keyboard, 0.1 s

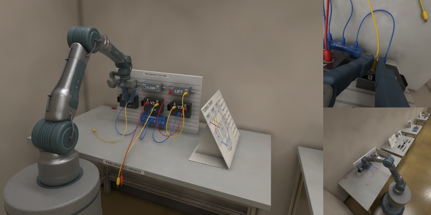R -194 426 1410, 7 98 16, -92 1 40, 10. Base. Camera 593, 1 31 95, 100 -3 0

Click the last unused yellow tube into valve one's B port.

> z15
